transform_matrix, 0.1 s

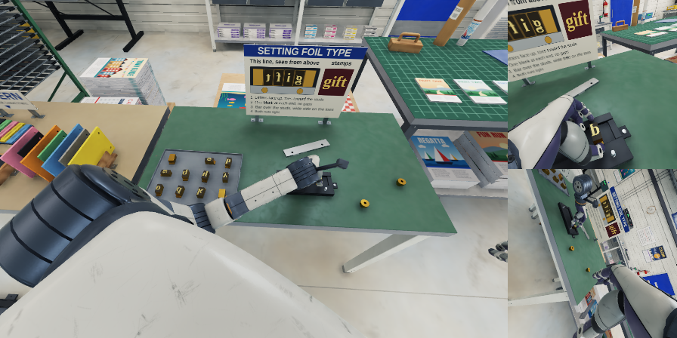R 469 -340 208, 41 -11 -91, 48 87 10, 96, tips 15 -12 123, 21 106 124, 4 106 125, -13 107 122, -28 104 102. L 581 104 38, 26 -37 -89, -82 -57 -1, 29, tips 14 -17 124, 15 -77 125, 7 -43 69, -10 -40 61, -22 -40 55. Base. Head 37 54. Camera 109 44 649, 47 36 -81, 60 -80 0
right matrix: -0.779 0.477 0.408 0.469 0.474 0.873 -0.114 -0.340 -0.411 0.105 -0.906 0.208; gripper: 0.096; thumb: 0.015 -0.012 0.123; index: 0.021 0.106 0.124; middle: 0.004 0.106 0.125; ring: -0.013 0.107 0.122; little: -0.028 0.104 0.102
left matrix: 0.501 -0.825 0.262 0.581 -0.736 -0.565 -0.373 0.104 0.456 -0.006 -0.890 0.038; gripper: 0.029; thumb: 0.014 -0.017 0.124; index: 0.015 -0.077 0.125; middle: 0.007 -0.043 0.069; ring: -0.010 -0.040 0.061; little: -0.022 -0.040 0.055
base: 0.000 0.000 0.000
head: 0.646 0.938

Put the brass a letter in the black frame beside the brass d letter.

right matrix: -0.779 0.477 0.408 0.469 0.475 0.873 -0.114 -0.340 -0.410 0.105 -0.906 0.208
left matrix: 0.501 -0.825 0.262 0.580 -0.736 -0.565 -0.373 0.105 0.456 -0.006 -0.890 0.046; thumb: 0.014 -0.016 0.124; index: 0.015 -0.078 0.125; middle: 0.007 -0.043 0.073; ring: -0.010 -0.040 0.062; little: -0.021 -0.039 0.059
head: 0.648 0.935
